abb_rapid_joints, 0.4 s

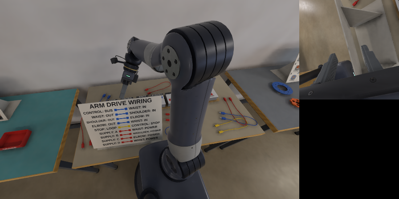R joints -15 24 85 33 92 -70, 377 212 340, -44 44 -78, 86 -4 -50, 50. Torso joints 574. Base. Head -10 54. Camera 13 141 770, 58 -10 -81, -18 -98 0
MoveAbsJ [-15.3,24.1,84.9,32.8,91.9,-70.3], vmax, fine, tool0;
g_MoveTo 50.1;
Set_torso [573.7];
Set_base [0.0,0.0,0.0];
Set_head [-10.1,54.0];

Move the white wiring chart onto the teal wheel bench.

MoveAbsJ [-18.5,24.9,90.3,34.0,85.1,-71.2], vmax, fine, tool0;
Set_head [-10.0,54.1];
